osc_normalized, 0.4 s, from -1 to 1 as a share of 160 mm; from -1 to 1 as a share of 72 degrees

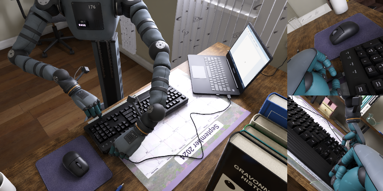R 430 69 31, 19 31 -93, 51 78 36, 0, tips 21 44 80, 17 48 125, 6 43 74, -10 40 66, -22 39 60. L 580 173 8, -7 -26 -96, -73 67 -13, 1, tips 18 -35 107, 18 -57 108, 7 -45 63, -10 -43 56, -22 -42 51. Camera 1006 295 725, -71 -5 -70, -6 100 -1

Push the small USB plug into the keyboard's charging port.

[0.002, -0.002, -0.001, 0.000, 0.000, 0.000, 1.00, 0.000, 0.000, 0.000, 0.000, 0.000, 0.000, 0.000, 0.000, 0.000, 0.000, 0.000, 0.000, 0.000, 0.000, 0.000, -0.006, 0.009, 0.006, -0.002, 0.002, 0.002, 1.00, 0.000, 0.000, 0.000, 0.000, 0.000, 0.000, 0.000, 0.000, 0.000, 0.000, 0.000, 0.000, 0.000, 0.000, 0.000]
